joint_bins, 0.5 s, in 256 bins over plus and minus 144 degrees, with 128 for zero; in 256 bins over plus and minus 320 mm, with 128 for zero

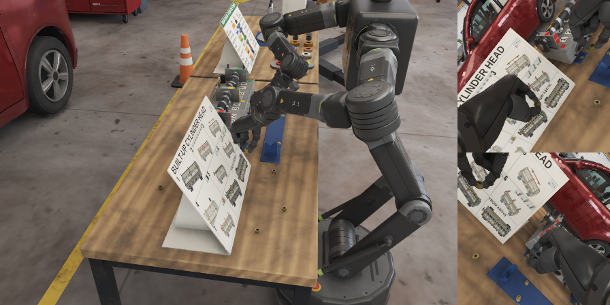R joints 75 6 -101 115 34 -91 99, 329 93 140, 0 0 -100, 97 25 0, 1, tips 16 36 124, 16 58 125, 7 45 63, -10 43 56, -22 42 51. L joints 87 86 -110 131 53 -40 36, 351 296 161, 1 0 -100, -91 41 -1, 2, tips 15 -34 124, 17 -57 126, 7 -45 63, -10 -43 56, -22 -42 51. Torso joints 376. Base. Camera 200 1379 860, 16 -82 -55, -98 -18 -1

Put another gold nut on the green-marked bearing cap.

133 147 129 138 131 136 120 0 128 128 128 128 128 128 128 128 128 128 128 128 128 128 128 135 114 136 125 137 115 136 0 128 128 128 128 128 128 128 128 128 128 128 128 128 128 128 128 128 128 128
